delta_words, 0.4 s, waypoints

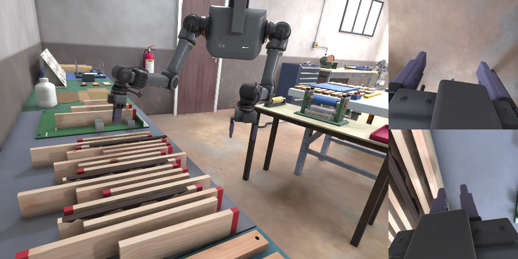R -330 356 993, -14 99 -7, -47 -1 89, 26. L 254 393 1000, 0 100 0, -100 0 7, 94. Base. Camera 489, 3 35 93, 100 -7 0

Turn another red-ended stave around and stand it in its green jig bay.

R right 11 down 38 near 47 tipaway 4 tipright 8 L right 0 tipaway 0 B500500500
